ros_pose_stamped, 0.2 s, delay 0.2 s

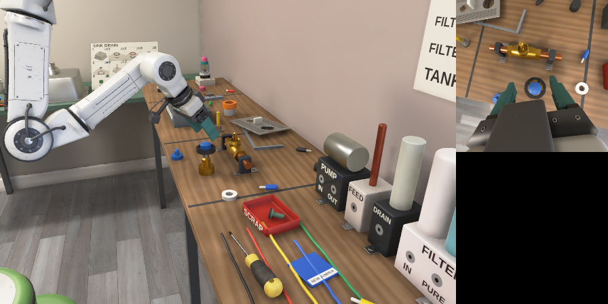R 675 -49 131, 52 14 -84, 28 -96 1, 70. Camera 408 -967 497, 31 86 -41, 94 -35 -1
pose: {position: {x: 0.6747, y: -0.0494, z: 0.1310}, orientation: {x: -0.950, y: -0.137, z: -0.278, w: 0.035}}
gripper: {position: 0.0703}

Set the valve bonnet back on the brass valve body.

pose: {position: {x: 0.6470, y: -0.0601, z: 0.1284}, orientation: {x: -0.940, y: -0.153, z: -0.301, w: 0.046}}
